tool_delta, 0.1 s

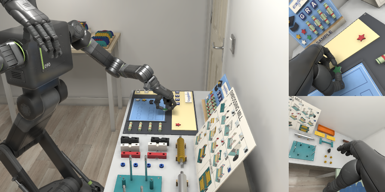R -294 269 866, -1 100 0, 89 1 -45, 96, tips 15 -12 123, 21 106 124, 4 106 125, -13 107 122, -28 104 102. L 90 789 1450, 0 100 0, -100 0 9, 11, tips 18 -29 107, 17 -64 109, 6 -45 63, -10 -43 56, -22 -42 51. Base. Camera 818, -1 44 90, 100 2 0

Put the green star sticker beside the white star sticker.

R500500500500500500500 L464547499499500500489t500492496i502510495m500500500r500500500l500500500 B500500500
